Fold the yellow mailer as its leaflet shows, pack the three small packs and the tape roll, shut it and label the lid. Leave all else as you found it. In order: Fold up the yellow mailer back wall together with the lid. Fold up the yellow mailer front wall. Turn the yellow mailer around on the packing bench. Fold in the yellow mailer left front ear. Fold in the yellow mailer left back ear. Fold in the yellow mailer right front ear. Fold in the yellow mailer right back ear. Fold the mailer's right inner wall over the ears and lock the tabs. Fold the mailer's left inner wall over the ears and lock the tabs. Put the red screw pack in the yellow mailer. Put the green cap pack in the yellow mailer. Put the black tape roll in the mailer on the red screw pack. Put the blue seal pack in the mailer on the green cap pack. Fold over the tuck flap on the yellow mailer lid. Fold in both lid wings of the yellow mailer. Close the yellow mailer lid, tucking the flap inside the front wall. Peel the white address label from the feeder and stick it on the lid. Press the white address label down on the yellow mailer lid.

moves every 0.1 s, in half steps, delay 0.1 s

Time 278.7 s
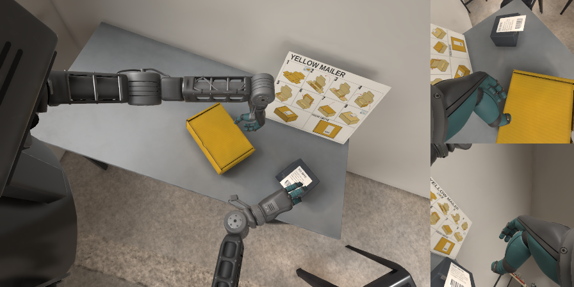C569 R588678273584546530538412528056t515512624i523582625m506582625r490540566e507653170 L550694341450587507414450512036t515479624i524428625m506428625r490460566e465649344

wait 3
R499500501
hold
hold
R500506500t500502500i500499500m500499500
R500538500t500512500i500489500m500488500
R500574500t500511499i500495499m500495499r500500499
R499594499t500503500i500497500m500497500r500500499
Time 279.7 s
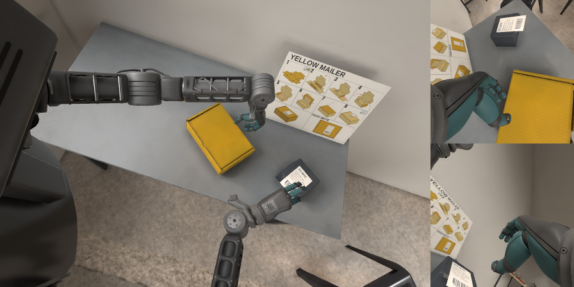C569 R588683274584546531538412528043t515518624i523576626m506576625r490540566e506656172 L551694341451587507414450512036t515479624i524428625m506428625r490460566e465649344

R500592500t500503500i500496500m500496500r500500501
R509580505i500496500m500496500r500500501e497528538
R518564513i500496500m500495500e502520545
R526544519t501513497i500494499m500494498r500500498e506516546
R529532522500500500500t499500500i501500500m501500500r500500499 L501500501
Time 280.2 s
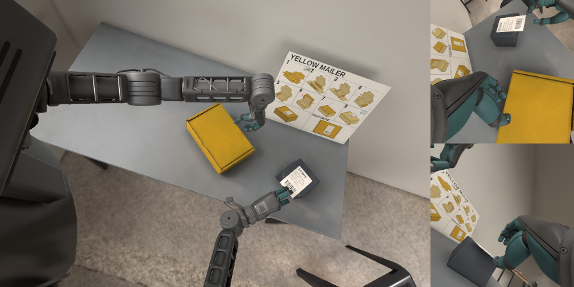C569 R590704275584545531538412528033t515523624i523571625m506571625r490540566e505663182 L550694341450587507414450512036t515479624i524428625m506428625r490460566e465649344

R531516523t500510498i500495499m500495499r500500498
R529504522t499494501i500502500m500502501r500500501
R519498515
Ri500503501
hold
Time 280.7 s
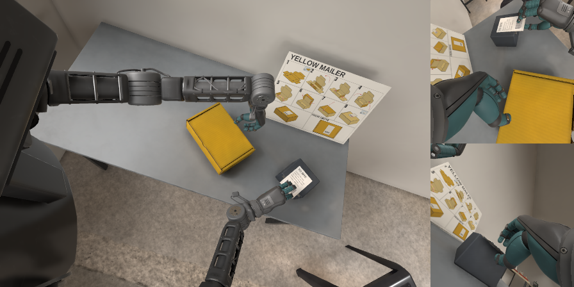C569 R597707280584545531538412528030t515525624i524570625m506570625r490540566e506664189 L551694342450587507414450512036t515479624i524428625m506428625r490460566e465649344

hold
hold
hold
R501500499t501504500i500494500m500496500
R503500500
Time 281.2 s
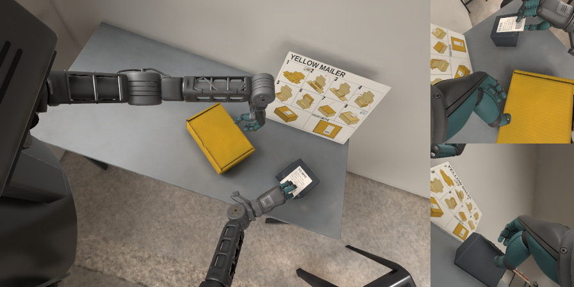C569 R596707280584545531538412528032t514523624i524570626m506570625r490540566e506664189 L551694342450587507414450512036t515479624i524428625m506428625r490460566e465649344

Rt500504500i500494500m500496500
Rt500503500i500494499m500496500
Rt500503501i500494500m500496501
Rt500503500i500495500m500496500
Rt500504500i500496500m500495500
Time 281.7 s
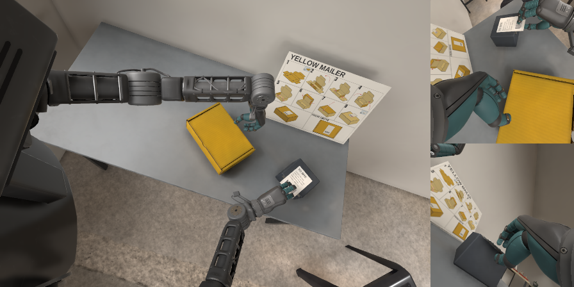C569 R597707280584545531538412528018t515529625i524560625m506564626r490540566e507664189 L551694342450587507414450512036t515479624i524428625m506428625r490460566e465649344

Rt500505500i500495500m500494500
Ri500495500m500495500
Rt500505500i500495500m500495500
Rt500505500i500495500m500494500
Rt500505500i500499500m500495500
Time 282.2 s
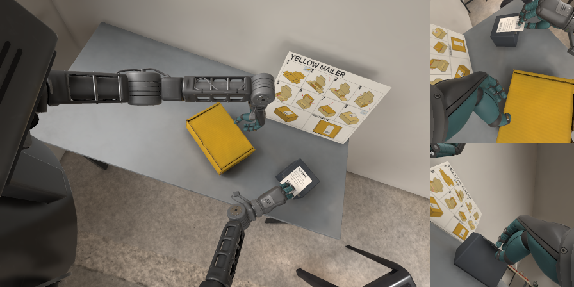C569 R597707280584545531538412528005t515535624i524554626m506556626r490540566e507664189 L551694342450587507414450512036t515479624i524428625m506428625r490460566e465649344

Rt500505500m500496500
Rt500509497i498493498m500497498
Rt502524489i496484493m499490493r500500497
Rt505536479i494477489m498482488
Rt505537478i493476488m498481488r500500497
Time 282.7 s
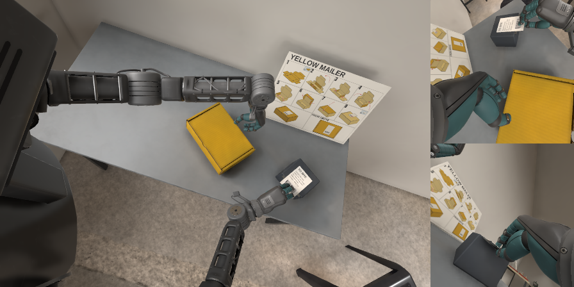C569 R597706280584545531537411528000t515540624i525553626m506552625r490540564e507664189 L551694341450587507414450512036t515479624i524428625m506428625r490460566e465649344

Ri493477488m498481488r500500497
Rt505535479
Rr500500497
Rr500501497
hold
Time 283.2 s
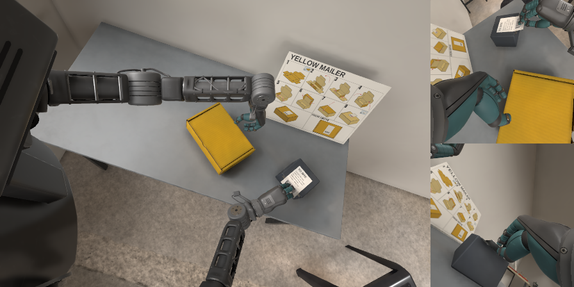C569 R597706280584544531537411527000t515542623i524552626m506552625r490541559e507664189 L551694342450587507414450512036t515479624i524428625m506428625r490460566e465649344

Rr500501497
hold
hold
Rt505534480r500501499
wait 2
R490508493
R478504485
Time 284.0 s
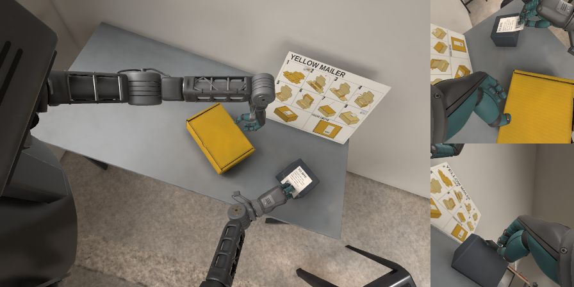C569 R597705280584544531537411527000t515542623i524552626m506552625r490542556e506664189 L551693342451587507414450512036t515479624i524428625m506428625r490460566e465649344

R465498476
R455488466
R469460474t506532481i493475487m498480486r500501500
R487430488t507529483m498477484e507468454
R494410495t510524487i494478488m497473481e510462460
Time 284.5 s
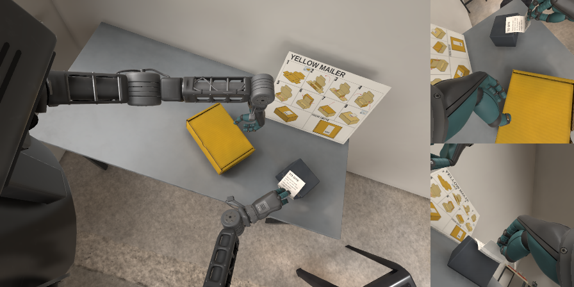C569 R590697275584545531538412528000t510549619i524550625m507556627r490543556e505661178 L550694341450587507414450512036t515479624i524428625m506428625r490460566e465649344

R494416495e507464463
R493448496t510527484i494481490m498477485
R497480500
hold
hold
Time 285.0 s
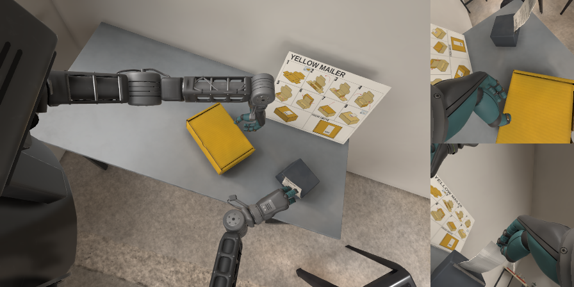C569 R589685275584545531538412528000t510549619i524549625m506556627r490543556e507656173 L551694342450587507414450512036t515479624i524428625m506428625r490460566e465649344

hold
hold
R500502497
hold
hold
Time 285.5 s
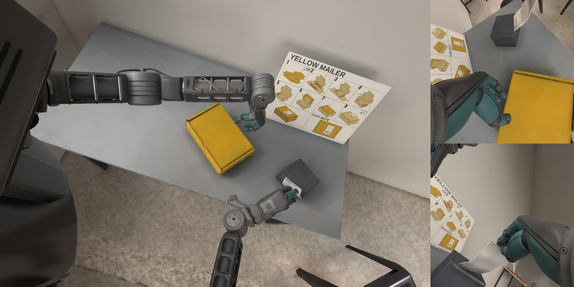C569 R589686274584545531538412528000t510549619i524549625m506556627r490543556e506656173 L551694342450587507414450512036t515479624i524428625m506428625r490460566e465649344

hold
R500470500 L501494501498518490500
R496444504 L501490501495536479500
R470448529501502499500 L502488504492546473500
R439474558504504498500 L502488504489546474500
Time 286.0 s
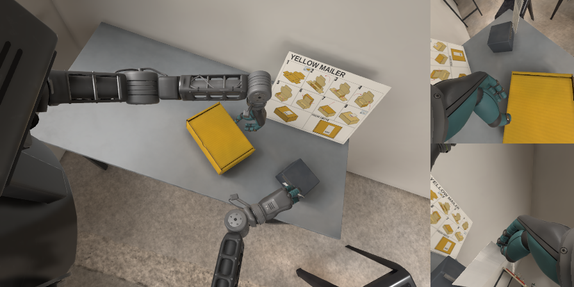C569 R587678276584545530537412528000t509549619i524549625m506556627r490543556e507654172 L552692342463592513413461531036t515479624i524428625m506428625r490460566e461653348

R422488575507506498500e503528549 L502488507488546475500
R422490578508508500500e502532559 L502488507486546476500
R427490576507508498500e500536568 L503488506484546479500
R428492578507508498500e496538572 L503488506481546480500
R427494579507506498500e493536578 L503488508479544481500
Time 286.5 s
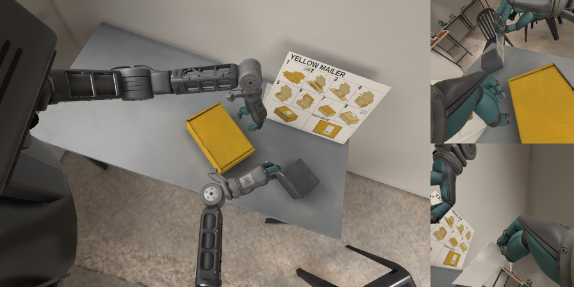C569 R567675296586542528538410520000t509549619i524549625m506556627r490543556e507663187 L553689343489599511429484569036t515479624i524428625m506428625r490460566e457656352

R427498579507506498500e486536583 L503490508481542482500
R427500579508508497500e482534587 L503494506488528489500
R425504578508508497500
R424506577507506498500
R424510574506506497500
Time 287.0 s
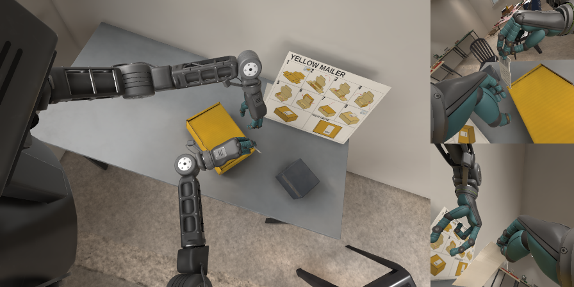C569 R548675316589539525537408511000t509549619i524549625m506556627r490543556e501672210 L554688344498600503444496583036t515479624i524428625m506428625r490460566e458655353

R422514572506508497500e460520591
R426516568507508498500e459514585
R452510543504504498500
hold
hold
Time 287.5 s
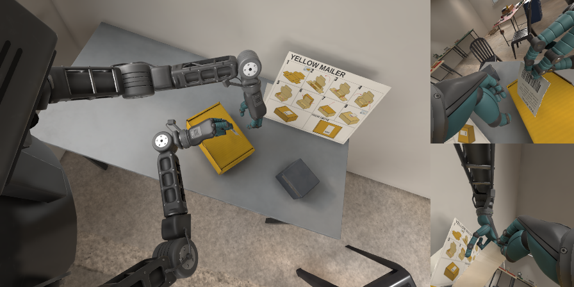C569 R533678329591536522536407506000t509549619i524549625m506556627r490543556e493675226 L554688344498600503444496582036t515479624i524428625m506428625r490460566e458655353

hold
hold
hold
R501500501 L499500501
R501500501 L499500501
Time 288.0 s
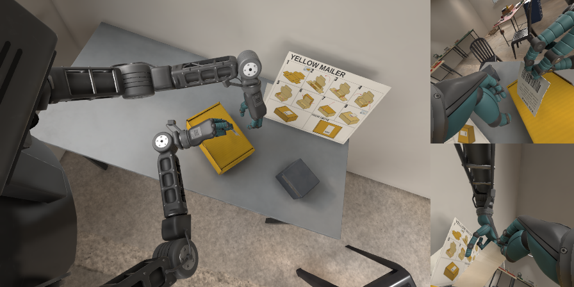C569 R534678329590536522536407506000t509549619i524549625m506556627r490543556e494675226 L554688344498600503444496582036t515479624i524428625m506428625r490460566e458655353

hold
hold
hold
hold
R503514503504506501500 L494506497
R506528505507512504500 L490512493
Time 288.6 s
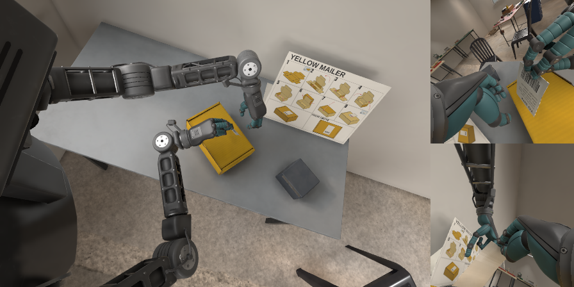C569 R534678329591536522536407506000t509549619i524549625m506556627r490543556e493676227 L554688344498600503444496582036t515479624i524428625m506428625r490460566e457656353

R497534503507512504500 L486516492
R487530493503508503500 L486512492
R480530484 L487514491
R474532481 L490514490
R472536483500500503500e490512488 L488514492
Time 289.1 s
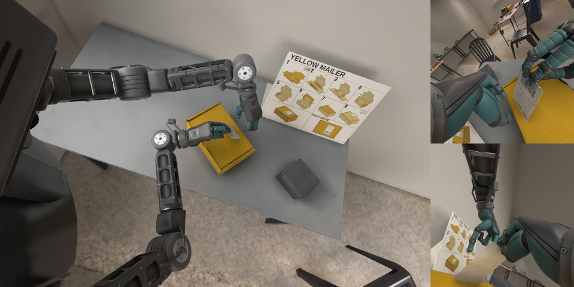C569 R532686328591538517538408500000t509549619i524549625m506556627r490543556e487679229 L550692342498600503444496582036t515479624i524428625m506428625r490460566e454660354

R475538483497500506500e491510489 L487514493
R481538485496500507500 L488514492
R484538488493500510500 L488514492
R487534491491500513500 L488514492
R490530493489500515500 L488512492
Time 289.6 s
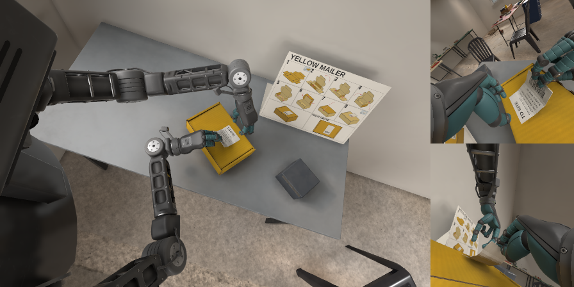C569 R526696324588544515544410503000t509549619i524549625m506556627r490543556e485682226 L547695340498600503444496583036t515479624i524428625m506428625r490460566e450664354

R494518497 L493508493
hold
hold
hold
hold
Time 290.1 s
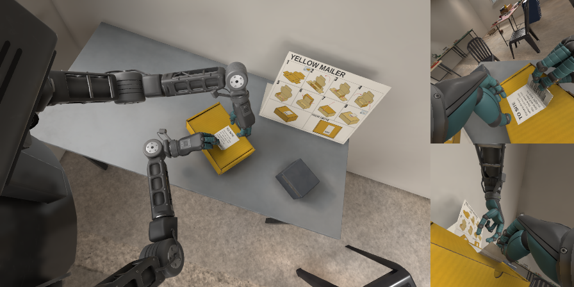C569 R525700323586549513549413506000t509550619i524549625m506556627r490543556e484683225 L546697339498600503444496583036t515479624i524428625m506428625r490460566e449665354

hold
L503498500
hold
hold
hold
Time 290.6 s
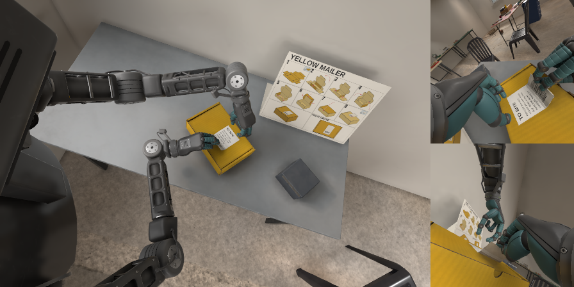C569 R525700323586549513549413506000t509550619i524549625m506556627r490543556e484683225 L546696339498600503444496583036t515479624i524428625m506428625r490460566e450665353

L491510495e489502515
L484520491
L480524489
L484522488
L491520492
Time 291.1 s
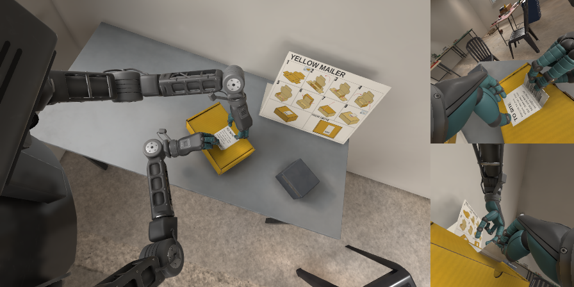C569 R525700323586549513549413506000t509550619i524549625m506556627r490543556e484683226 L543700337498600503444496583036t515479624i524428625m506428625r490460566e446668355

L497520497
L500518500
L499518499
L497514500
hold
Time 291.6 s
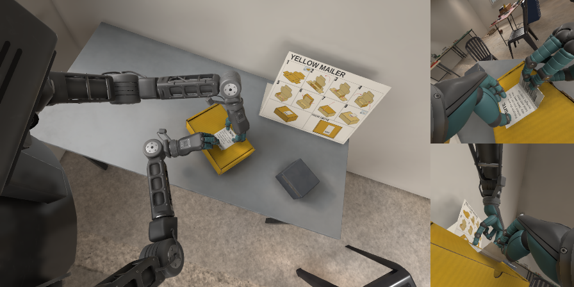C569 R525700323586549513549413506000t509550619i524549625m506556627r490543556e484683226 L543704336499600503444497583035t515479624i524428625m506429624r490460566e445669355

Li500499501
Lm501498501
Rt509520489i495486493m499482489
Rt503507497i498495498m500494497
R500498500t500499500i501501500m500501500 Lm500498502
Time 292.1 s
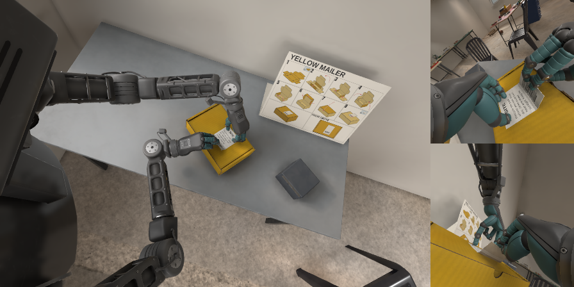C569 R525700323586549513549413506000t508550619i523549625m506556627r490543556e484683226 L543704336499600502444497583035t515479624i524428625m506429625r490460566e445669355

Rt501496501i501503500m500503500
Rt500494501i501505500m499505500 Lm500497502
Rt504486504i500511500m500506498r500498504
Rt506482505m500503498r500499505 Li499498500
Rt505490503i499506500m501500498r500499505
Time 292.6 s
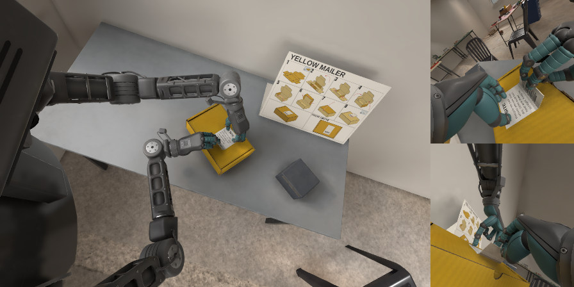C569 R525699323586549514549413506005t510540621i525558625m506562626r490542558e484683225 L543704336499600502444498583035t515479624i524429625m506429625r490460566e445669355

Rt503496501i499501500r500499505 Lm500496501
Rt501500501r500499504 Li500498501
Rt501500501m500499500r500499504 Lm500496502
R499498499 Lm500496502
hold
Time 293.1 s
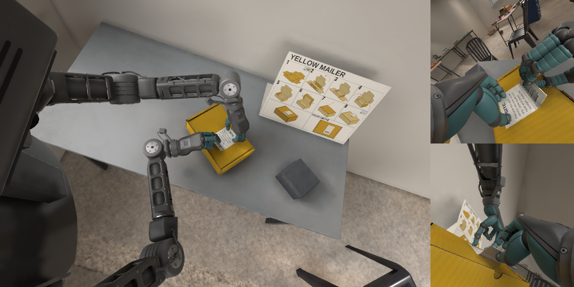C569 R525699323586549514549413506013t514533624i524561625m506561625r490541565e484683225 L543704336499600503444497583036t515479624i523427626m506428625r490460566e445669355

L497514500
Li501499500
Lm500496502
Lm500495502
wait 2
Li501500500
R497500497
Lm499494502
hold
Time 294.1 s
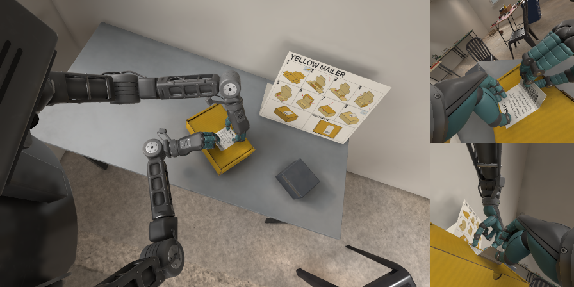C569 R525699323586549514549413506013t515533624i524561625m506561625r490541566e484683225 L543704336499600503444498583036t515479624i524427626m507428625r490460566e445669355

Li499500500
hold
R496498496t500488500i500512500m500512500
R487492491t500481500i500519500m500518500
R474484481i500516500
R461478475e503504479
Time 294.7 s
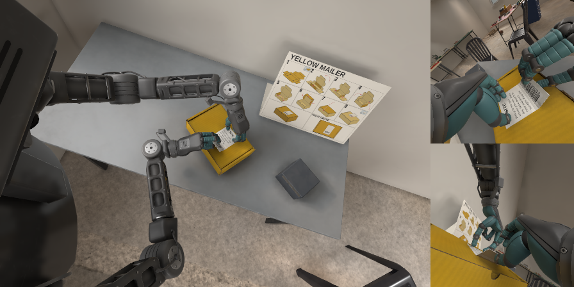C569 R523698322586549514549413506040t515520625i524575625m506575625r490541566e484683223 L543704336499600503444498583036t515479624i523428625m506427625r490460566e445669355

R448470465e503504476
R438460459e487516467 Lm501495502
R427454452e456534456 L496508502
R423450448e442538454 L496498502
R439458457e452528466 L496486499i501500500
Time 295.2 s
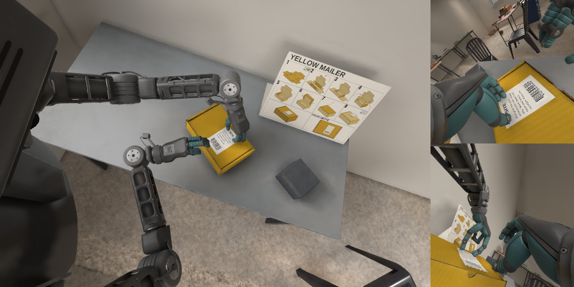C569 R508688311586549514549413506050t515514624i524579625m506579625r490541566e477689214 L543704336499600503444497583037t515479624i523427625m506426625r490460566e445669355

R471478478500502500500 L499478499
L487478491m500503499
L459486473m500504499
L446504467i499500500m500504499
L465520479m500502499
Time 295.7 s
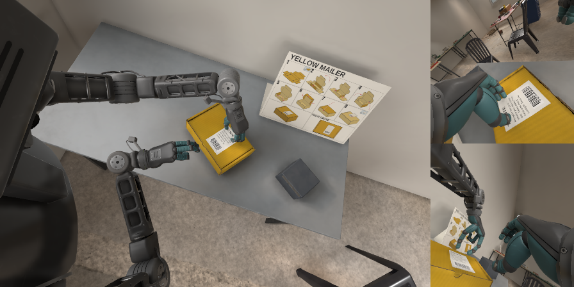C569 R502684308586549513549413506050t515514624i524579625m506579625r490541566e474691212 L537700332498600503444496583037t515479624i524428625m507426626r490460566e440673356

L491528495
R504500501 L504528501
L503522500
hold
L497508500
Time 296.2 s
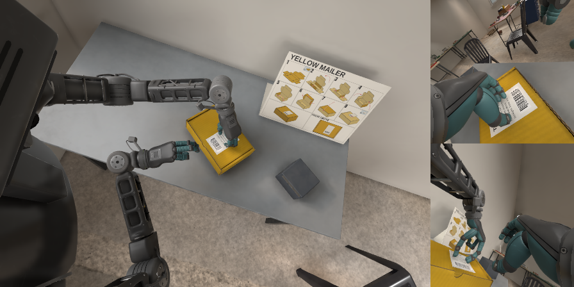C569 R502684307586549513549413506050t515514624i524579625m506579625r490541566e474690212 L535704330499600503444497583035t515479624i523429625m507429624r490460566e438674355

L496496502
L497484500i501498500m500498501
L500474500i501499500
L485476489
L453488468i500501500
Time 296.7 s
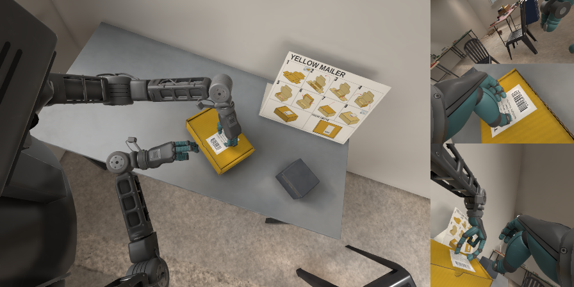C569 R502684307586549513549413506050t515514624i524579625m506579625r490541566e474691212 L534701330498600503444496583037t515479624i524427625m507427625r490460566e438674356

L443506464
L464520477
L491526495m500501500
L504526501
L503522500
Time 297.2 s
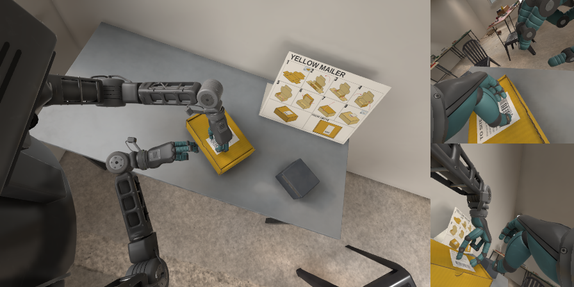C569 R502684307586549513549413506050t515514624i524579625m506579625r490541566e474691212 L526704325498600503444496583036t515479624i524428625m507428625r490460566e431678356

hold
L499504501i500498501m500498501
L497492503
L499480501
L500470500
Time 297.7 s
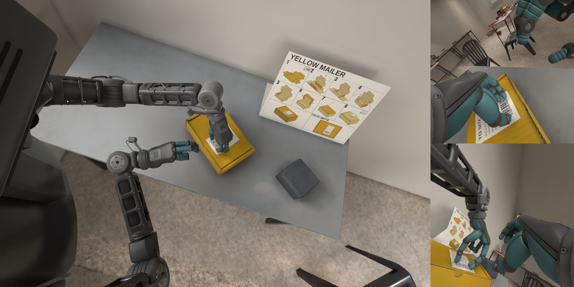C569 R502684307586549513549413506050t515514624i524579625m506579625r490541566e474691212 L526704325498600503444496583036t515479624i524428626m507428625r490460566e432678356

L504456501
L509438505
L512424508
L513420509
L510436507
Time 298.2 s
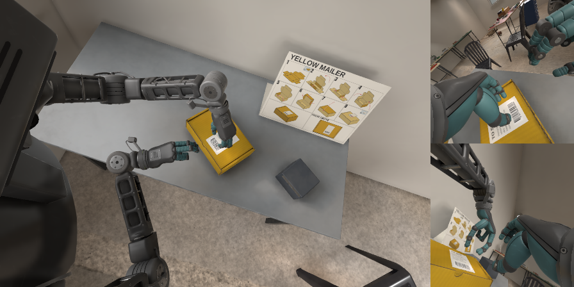C569 R502684307586549513549413506050t515514624i524579625m506579625r490541566e474691212 L528689326498600503444496583037t515479624i524427626m507427626r490460566e438673358

L506468503
hold
hold
hold
hold
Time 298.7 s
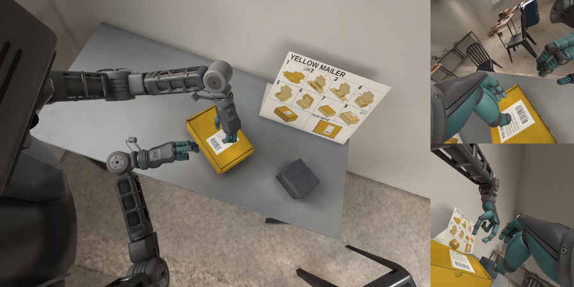C569 R502684307586549513549413506050t515514624i524579625m506579625r490541566e474691212 L529683327498600503444496583037t515479624i524427626m507427626r490460566e440671359

hold
R501500501
hold
hold
hold
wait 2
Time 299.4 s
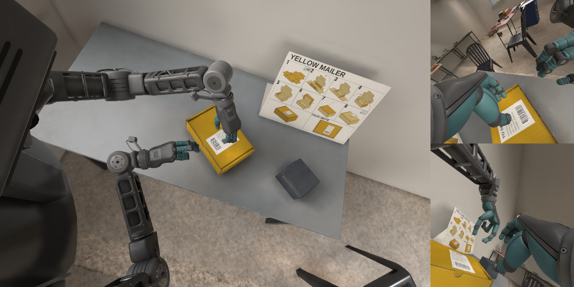C569 R502684308586549513549413506050t515514624i524579625m506579625r490541566e474691212 L529683327498600503444496583037t515479624i524427626m507427626r490460566e440671359

hold
hold
hold
hold
hold
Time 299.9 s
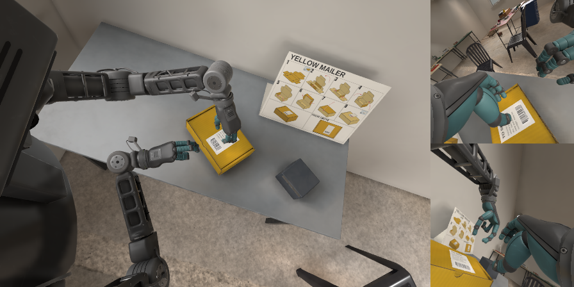C569 R502684308586549513549413506050t515514624i524579625m506579625r490541566e474691212 L529683327498600503444496583037t515479624i524427626m507427626r490460566e440671359

done
